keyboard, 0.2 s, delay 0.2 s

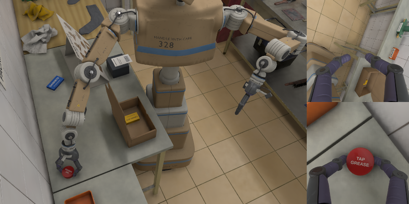R -346 1173 452, -11 90 -41, -97 0 26, 51, tips 0 -29 146, 0 38 146. L 432 931 663, -35 82 -46, -49 -58 -65, 30, tips 0 23 146, 0 -23 146. Base. Camera 1189, 4 80 60, 100 -5 0

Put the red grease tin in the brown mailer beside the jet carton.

R> d1 r31 w2 x15
